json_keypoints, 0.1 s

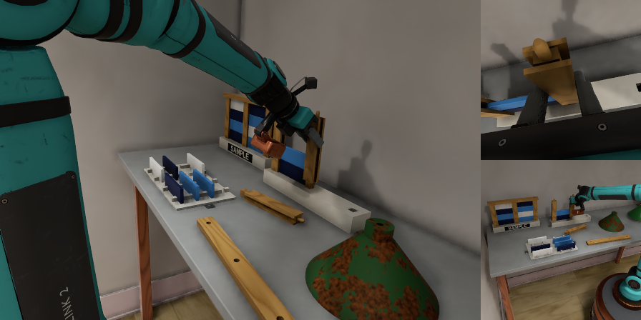R 705 16 178, 69 -29 -66, -39 -92 0, 34. Base. Camera -67 -318 371, 77 57 -30, 60 -80 5
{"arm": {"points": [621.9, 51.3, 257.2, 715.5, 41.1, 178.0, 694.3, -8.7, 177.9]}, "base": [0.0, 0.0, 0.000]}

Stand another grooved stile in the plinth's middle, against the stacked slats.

{"arm": {"points": [623.8, 50.8, 239.7, 714.5, 36.2, 159.3, 697.2, -4.5, 159.4]}, "base": [0.1, 0.1, 0.000]}
